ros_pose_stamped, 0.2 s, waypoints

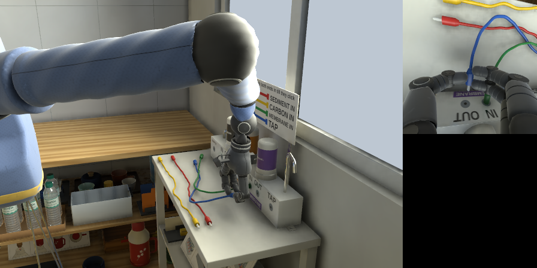R 713 -299 54, 1 15 -99, 16 98 15, 7, tips 0 -16 158, 15 13 160, -15 14 159. Base. Camera 111 -1188 641, 45 83 -33, 88 -48 0
pose: {position: {x: 0.7134, y: -0.2993, z: 0.0537}, orientation: {x: -0.080, y: -0.994, z: -0.078, w: 0.000}}
gripper: {position: 0.0070}
thumb: {thumb_x: 0.0000, thumb_y: -0.0158, thumb_z: 0.1579}
index: {index_x: 0.0152, index_y: 0.0133, index_z: 0.1603}
middle: {middle_x: -0.0152, middle_y: 0.0143, middle_z: 0.1595}
base: {forward: 0.0000, left: 0.0000, turn_left: 0.000}

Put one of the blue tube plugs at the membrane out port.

pose: {position: {x: 0.7326, y: -0.3034, z: 0.0487}, orientation: {x: -0.065, y: -0.995, z: -0.079, w: -0.003}}
gripper: {position: 0.0000}
thumb: {thumb_x: 0.0000, thumb_y: -0.0058, thumb_z: 0.1523}
index: {index_x: 0.0152, index_y: 0.0023, index_z: 0.1533}
middle: {middle_x: -0.0152, middle_y: 0.0054, middle_z: 0.1551}
base: {forward: -0.0002, left: 0.0007, turn_left: 0.000}
